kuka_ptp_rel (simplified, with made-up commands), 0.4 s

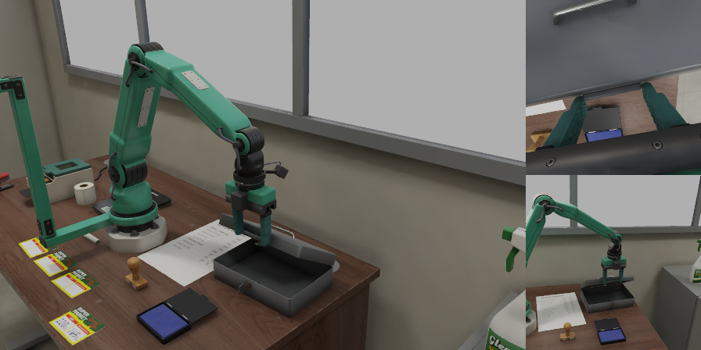R joints -7 20 101 59 -87, 448 58 161, 0 0 -100, 100 8 0, 70. Camera 1149 -556 672, -68 63 -37, 69 72 -3

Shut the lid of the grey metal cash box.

PTP_REL {A1 2.34, A2 4.53, A3 3.00, A4 -7.52, A5 -2.34}
GRIP(66.0)
